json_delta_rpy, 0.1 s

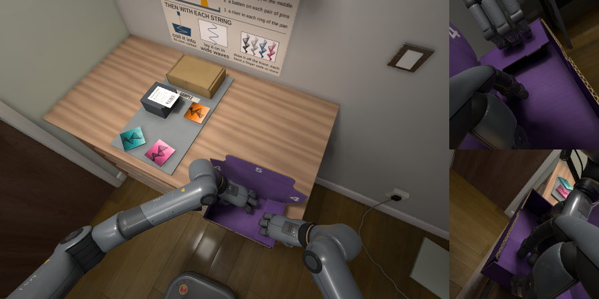R 504 -174 928, 1 1 -100, 8 100 1, 24, tips 18 31 121, 26 72 124, 6 72 123, -15 75 121. L 556 -30 877, -5 -3 -100, -14 99 -3, 90, tips 16 8 123, 28 -93 126, 6 -106 123, -17 -97 121. Base. Camera 403 -69 1636, 41 19 -89, 36 -93 -3

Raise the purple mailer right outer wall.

{"right": {"position": {"x": 0.0, "y": 1.1, "z": -2.3}, "rotation": {"roll": -1.7, "pitch": 0.3, "yaw": 0.2}, "grip": 0.35, "thumb": {"thumb_x": -0.4, "thumb_y": -4.6, "thumb_z": 1.2}, "index": {"index_x": -0.1, "index_y": 2.7, "index_z": 0.8}, "middle": {"middle_x": 0.0, "middle_y": 1.9, "middle_z": 0.7}, "ring": {"ring_x": 0.2, "ring_y": -1.4, "ring_z": 0.0}}, "left": {"grip": 0.79}}
